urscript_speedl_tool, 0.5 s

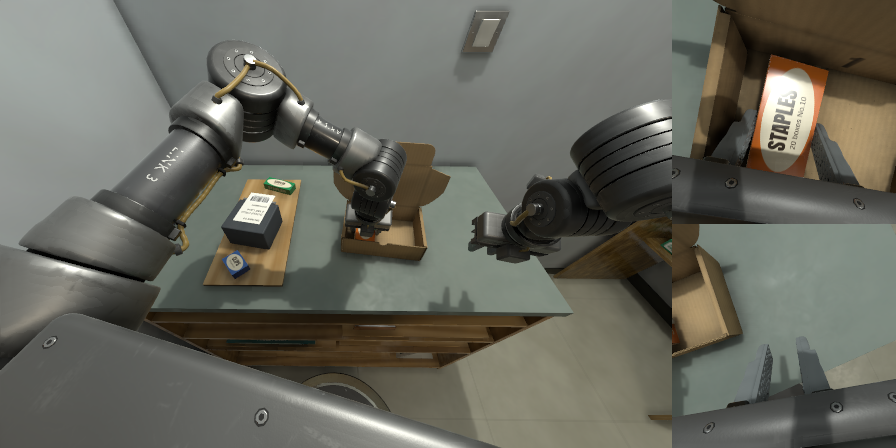R 306 386 268, 9 93 36, 97 0 -25, 27. L 85 504 412, 5 93 36, 99 0 -14, 57. Base. Head 14 49. Camera 532, 0 76 65, 100 0 0

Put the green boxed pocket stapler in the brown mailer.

speedl(in_tool([0.000, 0.000, 0.000, 0.00, 0.00, 0.00]), a=5) # right
rq_move(193) # right
speedl(in_tool([0.000, -0.004, -0.001, 0.00, 0.00, 0.00]), a=5) # left
rq_move(89) # left
set_base([0.000, 0.000, 0.000])
set_head([0.00, 0.00])
